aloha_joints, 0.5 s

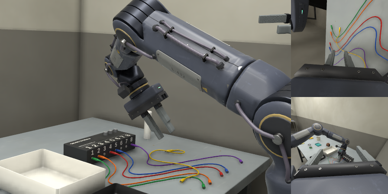R joints 0 13 6 108 75 61 50, 454 -14 404, 21 97 -9, 96 -19 22, 110. L joints 24 58 27 57 -13 92 -42, 537 230 106, -36 -49 -79, 57 56 -60, 29. Torso joints 502. Camera -393 596 371, 94 -31 -17, -30 -95 5
[0.422, 1.007, 0.474, 0.987, -0.231, 1.605, -0.734, 0.26, 0.000, 0.227, 0.102, 1.877, 1.317, 1.072, 0.866, 1.00, 0.502]

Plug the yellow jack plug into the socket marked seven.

[0.060, 1.190, 0.331, 0.708, -0.605, 1.626, -0.910, 0.20, 0.000, 0.227, 0.102, 1.877, 1.317, 1.073, 0.866, 1.00, 0.502]
